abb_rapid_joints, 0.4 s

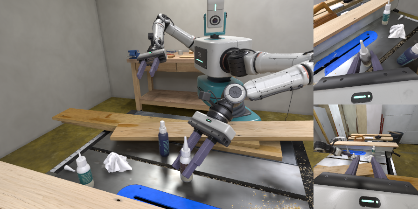R joints 128 8 -116 103 -6 -9 -35, 452 235 234, 31 90 -30, 91 -37 -18, 45. L joints 75 119 -87 123 -128 38 52, 394 602 42, 69 33 -64, 42 -91 0, 35. Torso joints 325. Camera 491 1056 424, -8 -93 -37, -99 12 -8
T_ROB_R: MoveAbsJ [128.0,8.2,-116.5,103.3,-6.4,-9.4,-34.9], vmax, fine, tool0;
T_ROB_R: g_MoveTo 45.3;
T_ROB_L: MoveAbsJ [74.6,119.0,-87.0,123.4,-127.9,37.8,51.9], vmax, fine, tool0;
T_ROB_L: g_MoveTo 34.5;
Set_torso [324.9];

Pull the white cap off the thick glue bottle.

T_ROB_R: MoveAbsJ [128.0,8.3,-116.5,103.4,-6.4,-9.5,-34.9], vmax, fine, tool0;
T_ROB_L: MoveAbsJ [74.0,121.8,-83.5,125.9,-123.6,39.0,49.0], vmax, fine, tool0;
T_ROB_L: g_MoveTo 0.0;
